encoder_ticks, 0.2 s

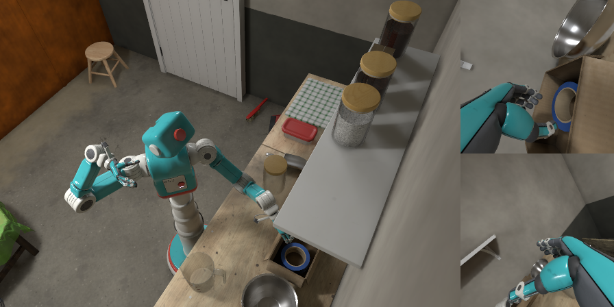R joints 108 56 -18 127 -88 84 -42, 221 -96 499, 26 97 -1, 96 -26 -9, 63, tips 10 -8 81, 14 69 82, 3 70 83, -8 70 80, -19 69 68. L joints 29 34 15 98 19 -74 -3, 414 362 137, 26 25 -93, -93 -20 -32, 34, tips 10 -9 82, 14 -53 83, 3 -53 83, -9 -54 80, -18 -55 72. Torso joints 400. Camera 932 74 1443, -59 12 -80, 25 97 -5
3274,2688,1839,3495,1047,3001,1572,63,10,-8,81,14,69,82,3,70,83,-8,70,80,-19,69,68,2378,2436,2217,3165,2263,1201,2019,34,10,-9,82,14,-53,83,3,-53,83,-9,-54,80,-18,-55,72,400

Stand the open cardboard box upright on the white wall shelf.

3274,2688,1839,3495,1047,3001,1572,63,10,-8,81,14,69,82,3,70,83,-8,70,80,-19,69,68,2341,2346,2215,3259,2092,1193,2173,34,10,-8,82,14,-53,83,2,-52,83,-9,-54,80,-18,-55,72,400
